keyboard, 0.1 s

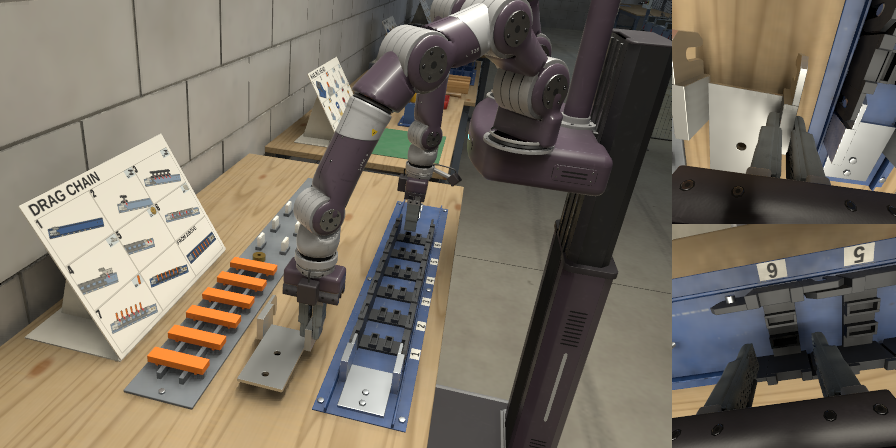R 233 597 1272, -1 100 0, -23 0 -97, 56. L -1 591 795, 0 100 0, 97 0 -26, 12. Base. Camera 656, 3 44 90, 100 -7 0

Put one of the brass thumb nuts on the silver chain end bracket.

R> a19 r2 w11 q4 L> d10 r8 w17 e8 x11
